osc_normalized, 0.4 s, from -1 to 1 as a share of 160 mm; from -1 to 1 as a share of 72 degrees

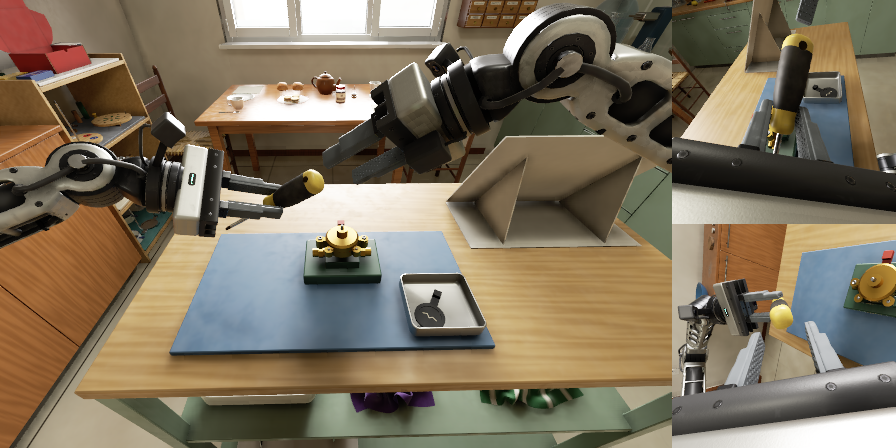R 427 -54 313, 31 73 -61, 35 -68 -64, 47. L 461 50 243, 17 -92 -36, -92 -2 -39, 27. Base. Head -6 40. Camera 125 -9 478, 76 -8 -65, -10 -100 0

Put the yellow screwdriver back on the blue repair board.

[-0.022, -0.467, -0.037, -0.247, -0.136, -0.018, -0.32, 0.092, 0.190, -0.215, 0.126, 0.212, 0.190, 1.00, 0.000, 0.000, 0.000, 0.000, 0.000]
